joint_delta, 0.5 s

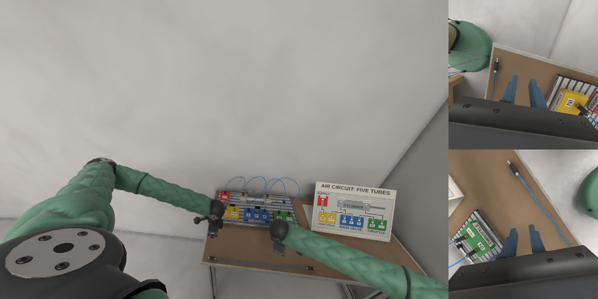R joints 57 28 -96 110 38 -91 0, 608 -13 98, 26 -19 -95, -96 1 -27, 24. L joints 52 64 -94 124 52 -76 5, 487 325 105, -3 11 -99, 89 46 2, 24. Torso joints 928. Base. Camera 141 50 907, 73 43 -53, 50 -86 0

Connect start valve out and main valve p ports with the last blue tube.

R555553433501569504257500 L498389460496501336587500 B500500500
